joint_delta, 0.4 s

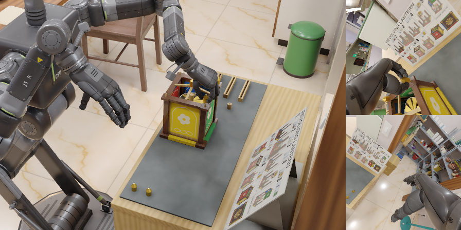R joints 107 60 -50 95 81 -113 30, 417 -361 1365, 0 0 -100, 100 0 0, 96, tips 15 -12 123, 21 106 124, 4 106 125, -13 107 122, -28 104 102. L joints 99 34 -97 101 56 -82 67, 540 142 1086, 3 21 -98, -100 1 -3, 11, tips 16 -33 125, 24 -60 126, 7 -60 126, -10 -42 57, -21 -41 52. Torso joints 374. Base. Camera 867 -1164 2119, -25 73 -64, 94 35 3

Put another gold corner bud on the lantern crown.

R500500500501501500501500 L495500498500495502504489t500493498i499504499m500504498r500500500l501500500 B500500500
